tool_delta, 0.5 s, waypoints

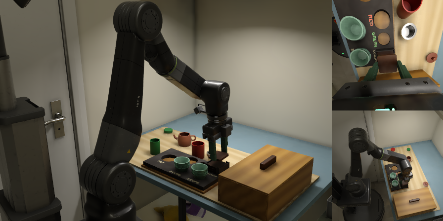R 169 543 1143, 7 100 4, 69 -7 72, 53. Base. Camera 641, -1 32 95, 100 3 0

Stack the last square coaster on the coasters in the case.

R501499509500500500494 B500500500
